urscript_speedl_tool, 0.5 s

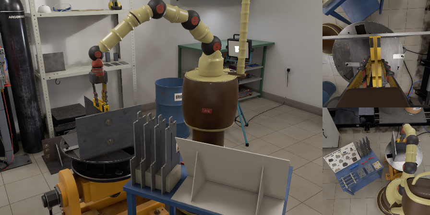R -349 549 1599, 0 100 0, -84 0 -55, 29. Base. Camera 1439, 0 34 94, 100 1 0

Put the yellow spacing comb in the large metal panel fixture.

speedl(in_tool([0.002, 0.000, 0.024, 0.00, 0.00, 0.00]), a=5)
rq_move(254)
set_base([0.000, 0.000, 0.000])
